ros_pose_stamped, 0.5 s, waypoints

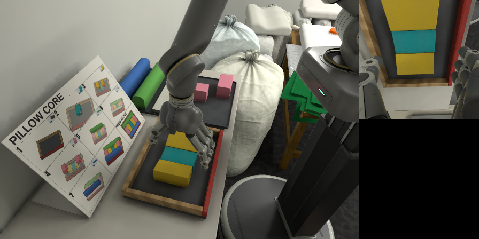R 554 131 1016, 0 0 -100, -91 41 0, 150, tips 0 -88 176, 30 86 178, 0 86 178, -30 85 178. Base. Camera 597 624 1572, -6 -74 -66, -100 7 2
pose: {position: {x: 0.5536, y: 0.1311, z: 1.0161}, orientation: {x: 0.544, y: -0.839, z: -0.002, w: 0.001}}
gripper: {position: 0.1501}
thumb: {thumb_x: 0.0000, thumb_y: -0.0878, thumb_z: 0.1762}
index: {index_x: 0.0303, index_y: 0.0857, index_z: 0.1779}
middle: {middle_x: 0.0000, middle_y: 0.0856, middle_z: 0.1779}
ring: {ring_x: -0.0303, ring_y: 0.0854, ring_z: 0.1781}
base: {forward: 0.0000, left: 0.0000, turn_left: 0.000}

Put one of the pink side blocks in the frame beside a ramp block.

pose: {position: {x: 0.4648, y: -0.0231, z: 1.0200}, orientation: {x: 0.277, y: -0.961, z: -0.002, w: 0.002}}
gripper: {position: 0.1512}
thumb: {thumb_x: 0.0000, thumb_y: -0.0879, thumb_z: 0.1759}
index: {index_x: 0.0303, index_y: 0.0861, index_z: 0.1777}
middle: {middle_x: 0.0000, middle_y: 0.0863, middle_z: 0.1777}
ring: {ring_x: -0.0303, ring_y: 0.0858, ring_z: 0.1781}
base: {forward: 0.0002, left: 0.0000, turn_left: 0.000}
